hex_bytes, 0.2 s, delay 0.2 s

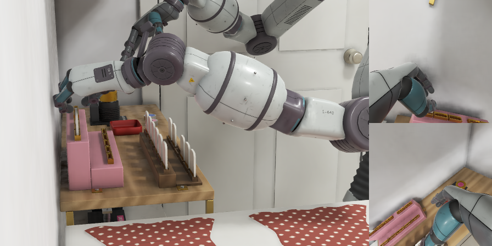R -119 220 1691, -10 65 -75, -77 43 47, 119, tips 21 -14 152, 30 130 154, 6 130 155. L -240 278 1288, -42 61 68, 88 9 46, 19, tips 21 -38 153, 29 -78 154, 5 -78 154. Base. Camera 482, 0 25 97, 100 1 0

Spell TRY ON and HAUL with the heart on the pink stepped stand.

8008008008008008000008008008008008008008008008008759B993C7BD80C81AD3F800800800800800800800800800800800800
